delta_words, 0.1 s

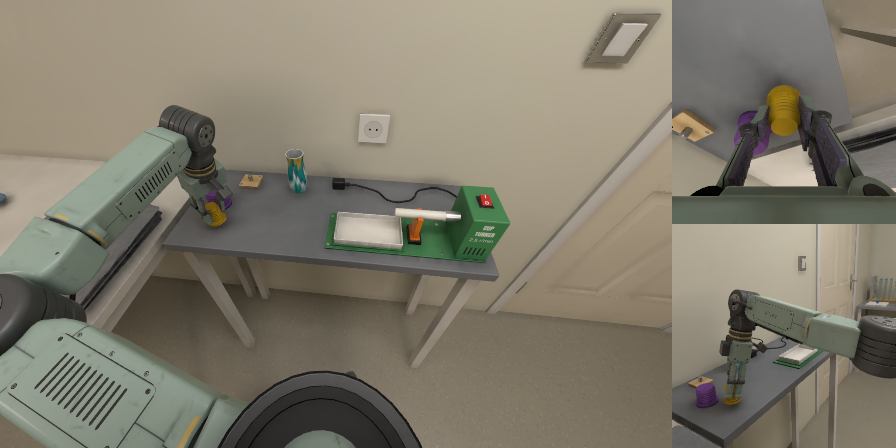R -320 469 502, -20 97 15, -60 1 -80, 36. Base. Head -8 46. Camera 523, 0 72 69, 100 0 0

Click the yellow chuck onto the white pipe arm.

R right 34 up 10 near 3 tipnear 1 ccw 2 tipright 7 close 36 B500500500
